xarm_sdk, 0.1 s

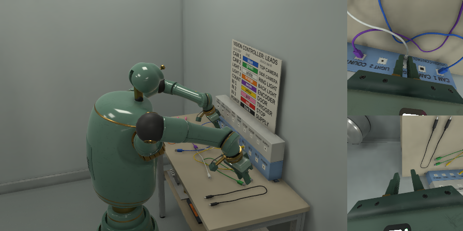R 409 -429 1017, 41 10 -91, -24 97 0, 31. L 607 266 872, 42 -1 -91, 1 100 -1, 12. Base. Camera -136 -1414 1766, 25 88 -40, 96 -28 -3
right.set_servo_cartesian([408.9, -428.7, 1016.9, -180.0, 25.2, -165.9])
right.set_gripper_position(236)
left.set_servo_cartesian([607.0, 265.6, 871.8, -179.2, 24.7, -180.0])
left.set_gripper_position(89)
base.move(0.0, 0.0, 0.0)

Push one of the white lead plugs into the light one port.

right.set_servo_cartesian([408.7, -428.6, 1017.0, -180.0, 25.2, -165.9])
left.set_servo_cartesian([621.2, 267.7, 859.3, -179.5, 25.1, -179.4])
left.set_gripper_position(0)
base.move(0.2, 0.1, 0.0)
